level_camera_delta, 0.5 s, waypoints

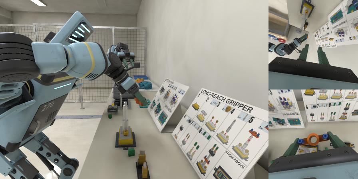R 28 174 648, 61 76 21, 30 1 -95, 95. L -26 39 949, 30 58 -76, 93 0 37, 31. Base. Camera 407, 0 20 98, 100 -1 0

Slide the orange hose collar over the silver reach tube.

R466470577500527500490 L500501500 B500500500
